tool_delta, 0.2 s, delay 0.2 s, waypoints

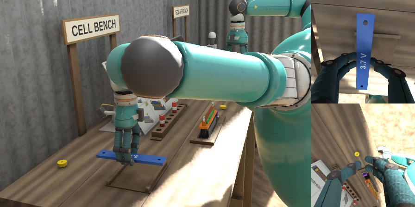R 324 279 1312, 0 100 0, 74 0 -68, 8, tips 0 -13 146, 12 12 147, -12 12 147. L -82 388 747, 0 100 1, 33 0 94, 27, tips 0 23 145, 12 -21 147, -12 -21 146. Base. Camera 1322, -1 31 95, 100 4 0

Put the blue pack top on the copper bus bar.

R500499501500501499501t500499500i500500500m500499500 L485567480500500471486t500485495i500512497m500512496 B500500500
